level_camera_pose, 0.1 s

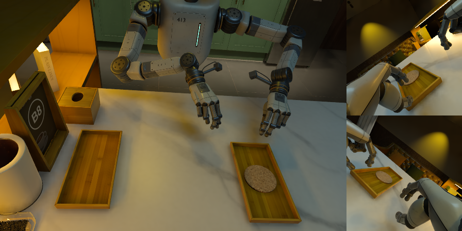R 176 545 605, 19 90 -38, 29 -42 -86, 34, tips 15 22 124, 24 71 125, 6 71 125, -10 40 66, -22 39 60. L 359 555 594, -22 87 -45, 21 49 85, 32, tips 15 -24 124, 24 -71 126, 6 -71 125, -10 -40 66, -22 -39 60. Camera 628, 6 65 75, 100 -9 0
R544636401519590462529458414034t500500500i500500500m500500500r500500500l500500500 L590639398478587455521549585032t500500500i500500500m500500500r500500500l500500500

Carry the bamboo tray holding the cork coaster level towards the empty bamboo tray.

R555640399525588459530453417034m500499500l501500500 L592641397480587455519549585033
